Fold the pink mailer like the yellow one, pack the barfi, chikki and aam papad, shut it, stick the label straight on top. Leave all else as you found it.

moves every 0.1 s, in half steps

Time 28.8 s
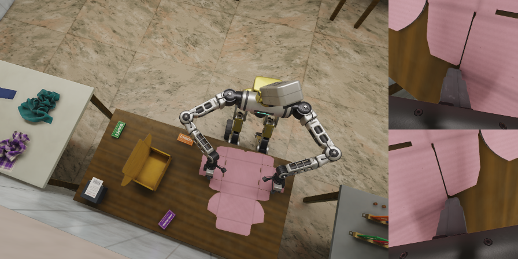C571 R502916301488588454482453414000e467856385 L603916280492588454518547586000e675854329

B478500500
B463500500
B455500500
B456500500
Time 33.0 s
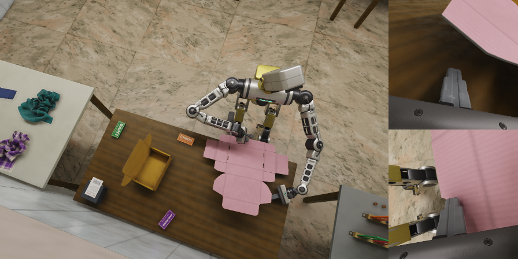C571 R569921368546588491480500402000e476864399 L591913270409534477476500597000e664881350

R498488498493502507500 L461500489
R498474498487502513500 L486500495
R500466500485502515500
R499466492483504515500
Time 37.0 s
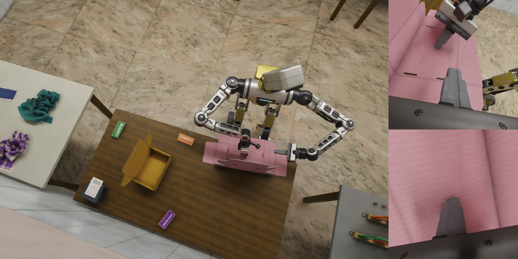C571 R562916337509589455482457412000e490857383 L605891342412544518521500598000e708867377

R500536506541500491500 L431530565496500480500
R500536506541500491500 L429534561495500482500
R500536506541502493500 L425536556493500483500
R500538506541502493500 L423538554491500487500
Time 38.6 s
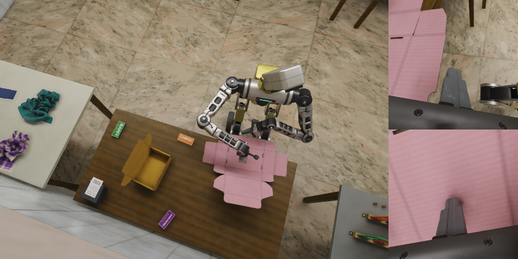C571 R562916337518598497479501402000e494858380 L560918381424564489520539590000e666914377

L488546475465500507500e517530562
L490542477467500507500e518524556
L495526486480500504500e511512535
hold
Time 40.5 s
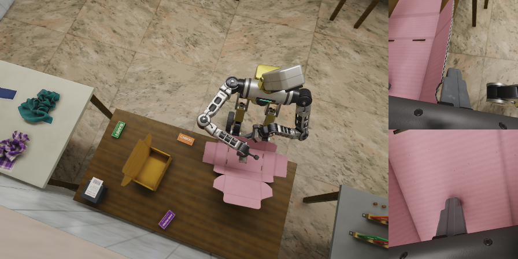C571 R562916336518598496479500402000e494858380 L561911370425565493520534592000e660917379

L553474442537500493500
L563476435539498495500
L568478427536498497500
L563490415524500500500
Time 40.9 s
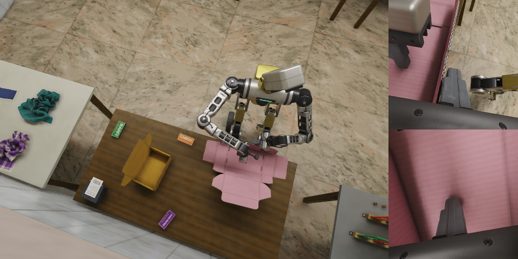C571 R563916336518598496479500402000e494858380 L574904357427568513522504598000e666911373

L549502412
L529508438
L518504473
L537500515
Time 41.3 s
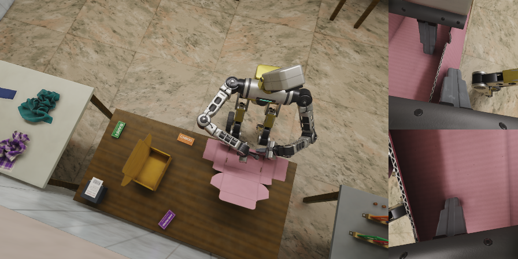C571 R563916336518598496479501402000e494858380 L581904346427566517523500597000e669908371

L563498545498498502500
L574504550489500511500
L573510542480502520500
L570522532476502526500
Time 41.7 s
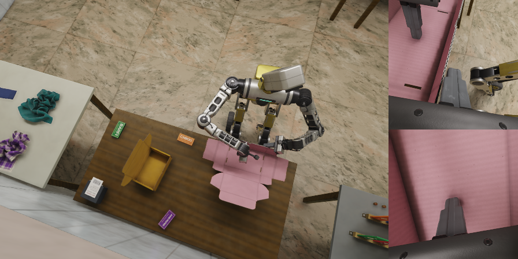C571 R563916336518598497479501402000e494858380 L595904356422561512522510597000e686910386

L568534526476504526500e567502636
L566540523476504526500e545500640
L561542521476504524500
L537528511485502515500
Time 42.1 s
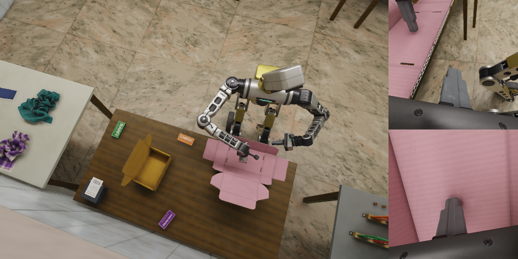C571 R563916336518598497479501402000e494858380 L608910361412548504521529593000e697910415

L512512503
L500504498
hold
L499500492500502500540
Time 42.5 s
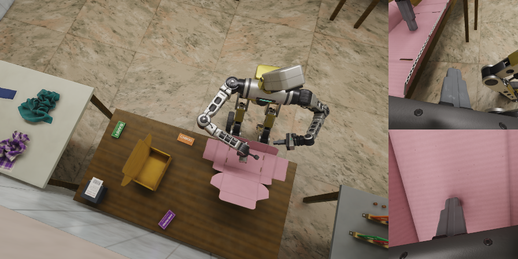C571 R563916336518598497479501402000e494858380 L611913362410544503520534592000e697909419

L493484457500508500540
L490472425500512500540
L482474430502510498513
L473484458
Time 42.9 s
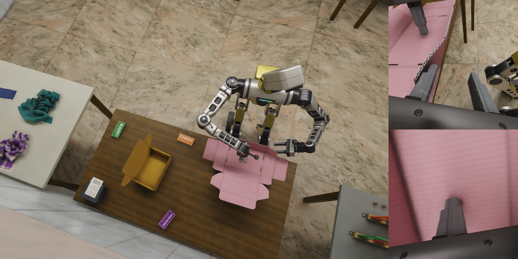C571 R563916337518598497479501402000e494858380 L610909352411544508525535590050e695909402

L459490483500500500500
L450492498
L445498510
L445502512
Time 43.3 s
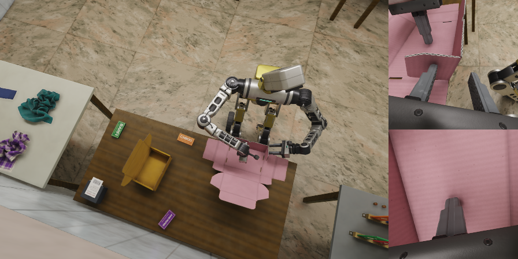C571 R563916337518598497479501402000e494858380 L599907350411544509526534590051e690911396

L446504500
L451504490500500500480
L466508499
L481508515500500500485
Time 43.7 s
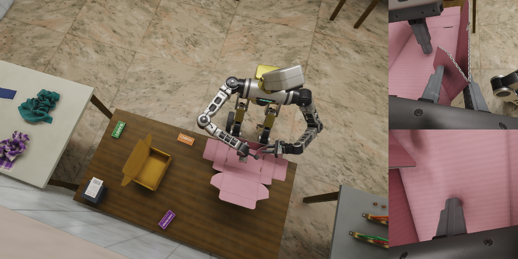C571 R563916337518598497479501402000e494858380 L590907350411544509526534590031e684914392

L491506511
L494504500500500500497
L496504494
hold
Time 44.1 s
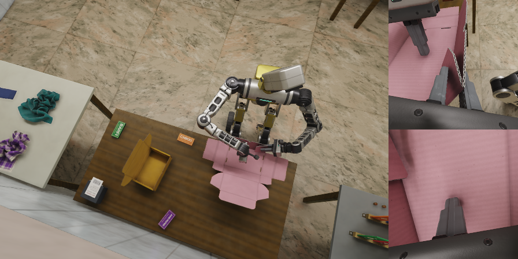C571 R563916337518598497479501402000e494858380 L589908351411544509526535590018e683914393

hold
L498502496502500500491
L498502498502500500491
L500502498502500500497
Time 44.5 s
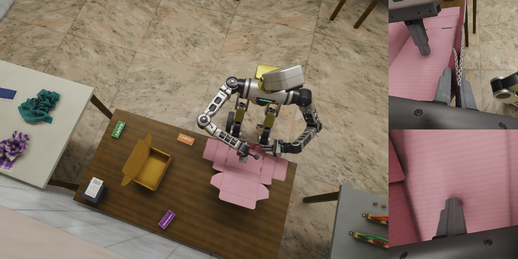C571 R563916337518598497479501402000e494858380 L588908351410544508525535590009e683915393

hold
R497536508506500500500 L500502500500502498500
hold
hold
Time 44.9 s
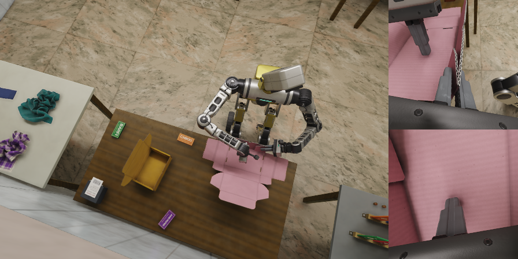C571 R563916337518598498479501402000e494858380 L588908351410543508524535591008e683915393

Le509490491
Le532470478
Le549450468
Le553440464
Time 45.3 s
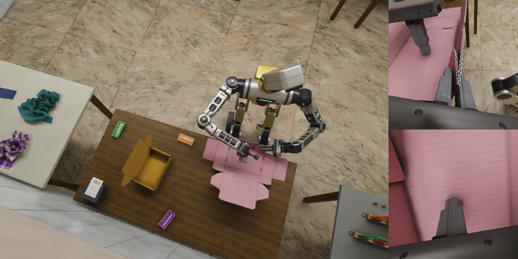C571 R563916337518598498479501402000e494858380 L588908351410543507524535591008e689909390

Le547438464
Le539438463
Le533438465
Le527442468
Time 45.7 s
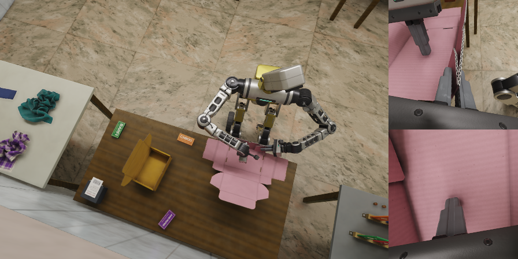C571 R563916337518598498479502402000e494858380 L588908351410543507524535591008e698897384

Le521446470
Le516448471
Le510454475
hold
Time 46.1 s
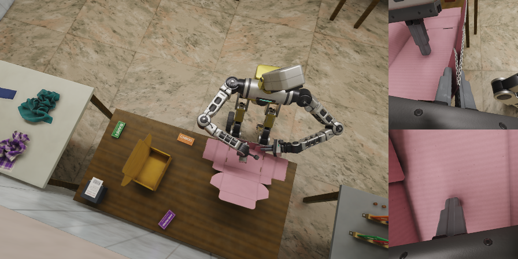C571 R563916337518598498479502402000e494858380 L588908351410543507524535591008e702886379

hold
hold
L500502500500504498509
hold
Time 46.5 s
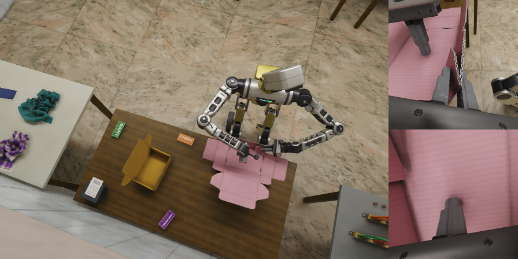C571 R563916337518598498479502402000e494858380 L588908351410543508524535591013e702885378

hold
L498502496500500498500
hold
hold
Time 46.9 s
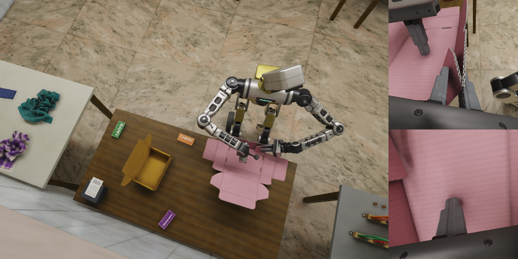C571 R563916337518598498479501402000e494858380 L588908351411544508526535590017e702885378

hold
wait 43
L515494489504500498520
L548478472512498497500
L576468456516496497500
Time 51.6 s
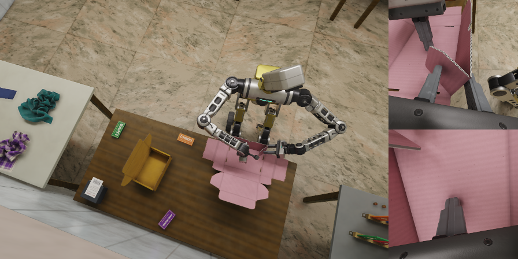C571 R563916337518598498479502402000e494858380 L593906349411545510525531592037e704883379

L584470451516496499500
L575484438514496499464
L555502418512496499500
L532514402512494499500
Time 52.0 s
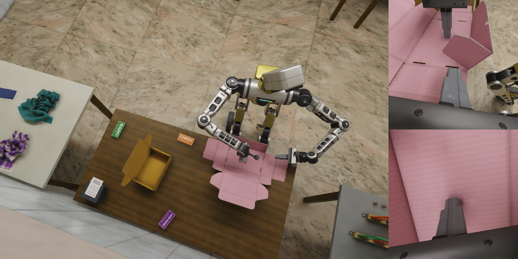C571 R563916337518598498479501402000e494858380 L609902333411544511522520595000e707879381

L514520397514494499500
L504524396514494499500
L494528395512494499500e435518437
L488528395512494499500
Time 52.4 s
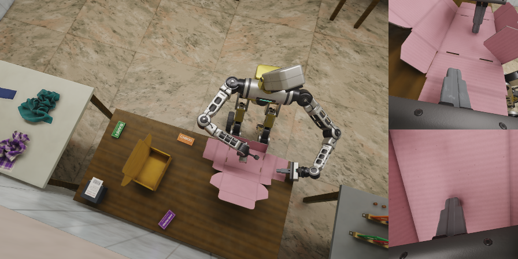C571 R563916337518598498479501402000e494858380 L610907311410543512518511598000e696884369

L482526394512494499500
L478526402512494499500
L477522416510496497500
L478518426508496497500
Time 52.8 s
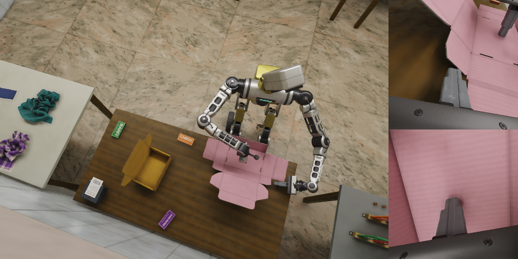C571 R563916337518598498479501402000e494858380 L606911292410542513516502599000e676884355

L472516444510494497500
L460516471516494497500
L452514492520494498500
L450512502522494496500
